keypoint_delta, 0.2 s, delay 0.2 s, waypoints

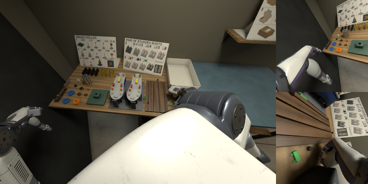R 296 661 441, 27 94 22, -64 1 77, 2, tips 15 33 124, 17 56 126, 6 44 67, -10 40 60, -21 40 54. L -437 419 146, -5 98 20, 69 18 -70, 96, tips 15 12 123, 21 -106 124, 4 -106 125, -13 -107 122, -28 -104 102. Base. Head -40 54. Camera 671, 0 81 58, 100 0 0

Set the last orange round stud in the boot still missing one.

R488478498496501504502501497t501509497i501491496m500500497r500501498l500501498 L499500501502499498502501498 B500500500 E504500
